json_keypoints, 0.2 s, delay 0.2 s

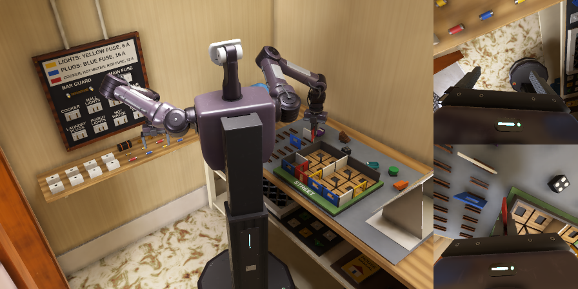R 349 -467 141, -1 1 -100, -59 -81 0, 5. L 443 351 151, 0 0 -100, 0 -100 0, 110. Base. Camera -1181 199 1189, 83 -8 -56, -15 -99 -8
{"right": {"points": [349.6, -467.8, 261.4, 355.9, -457.0, 141.4, 341.2, -477.2, 141.4]}, "left": {"points": [443.4, 351.7, 270.7, 443.1, 286.5, 150.8, 443.2, 416.5, 150.5]}, "base": [0.0, 0.0, 0.000]}

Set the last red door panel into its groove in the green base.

{"right": {"points": [296.5, -493.5, 261.9, 299.8, -482.2, 142.1, 283.6, -494.5, 142.2]}, "left": {"points": [443.6, 351.5, 270.5, 443.3, 286.4, 150.5, 443.3, 416.4, 150.5]}}
